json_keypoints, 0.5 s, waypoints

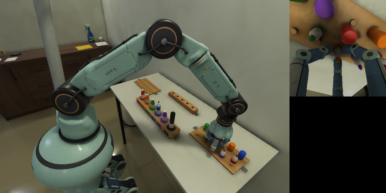R 467 -309 37, 0 1 -100, -6 -100 -1, 23, tips 0 -20 147, 17 10 147, -17 10 147. Base. Camera -7 -508 609, 39 72 -58, 87 -49 -2
{"arm": {"points": [466.9, -309.5, 157.4, 468.1, -287.0, 37.6, 465.6, -330.3, 37.3], "thumb": [0.0, -19.7, 146.8], "index": [16.7, 9.7, 146.7], "middle": [-17.2, 10.0, 146.6]}, "base": [0.0, 0.0, 0.000]}

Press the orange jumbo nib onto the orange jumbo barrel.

{"arm": {"points": [466.4, -309.1, 152.6, 467.6, -291.8, 32.7, 465.6, -324.8, 32.5], "thumb": [0.0, -13.7, 146.8], "index": [11.7, 6.7, 146.7], "middle": [-13.2, 7.0, 146.6]}, "base": [0.0, 0.2, 0.000]}
